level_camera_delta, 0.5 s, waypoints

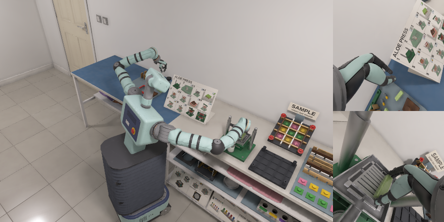R 577 1131 1211, 0 100 0, 65 0 76, 67, tips 12 0 105, 20 79 106, 5 80 105. L -3 926 1766, 0 100 0, -90 0 -44, 1, tips 13 -29 104, 13 -49 105, 6 -37 62. Base. Camera 1240, 2 61 79, 100 -3 0

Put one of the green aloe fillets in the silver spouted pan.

R500503500500500500506t500497500i500503500m500503500 L500500500500500500499t500500500i500500500m500500500 B500500500
